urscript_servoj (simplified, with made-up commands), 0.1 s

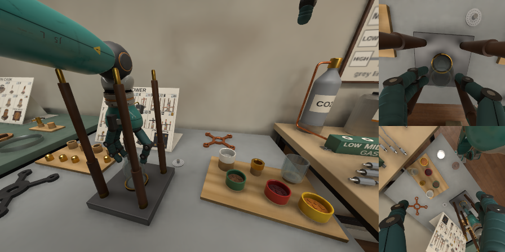R joints 21 123 19 126 -45 92 136, 254 -306 1165, 1 0 -100, 0 100 0, 126, tips 0 -75 146, 12 74 147, -12 74 147. L joints 98 0 -87 40 -84 77 -85, 501 -128 859, 1 0 -100, -81 -59 -1, 51, tips 0 34 146, 12 -34 147, -12 -33 147. Torso joints 482. Base. Head -41 23. Camera 178 -60 1073, 70 -60 -39, -65 -76 0
right: servoj([0.3665, 2.1517, 0.3258, 2.2073, -0.7894, 1.6088, 2.3735])
right: rq_move(0)
right: set_thumb([0.000, -0.075, 0.146])
right: set_index([0.012, 0.074, 0.147])
right: set_middle([-0.012, 0.074, 0.147])
left: servoj([1.7071, -0.0049, -1.5240, 0.6978, -1.4712, 1.3410, -1.4756])
left: rq_move(152)
left: set_thumb([0.000, 0.034, 0.146])
left: set_index([0.012, -0.034, 0.147])
left: set_middle([-0.012, -0.033, 0.147])
set_torso([0.482])
set_base([0.000, 0.000, 0.0000])
set_head([-0.7108, 0.4006])

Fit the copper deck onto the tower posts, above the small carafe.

right: servoj([0.4121, 2.1201, 0.2453, 2.1591, -0.8313, 1.6058, 2.3328])
left: servoj([1.7066, -0.0068, -1.5241, 0.6953, -1.4707, 1.3411, -1.4765])
left: rq_move(150)
left: set_thumb([0.000, 0.035, 0.146])
left: set_index([0.012, -0.033, 0.147])
left: set_middle([-0.012, -0.034, 0.147])
set_base([0.000, 0.000, -0.0001])
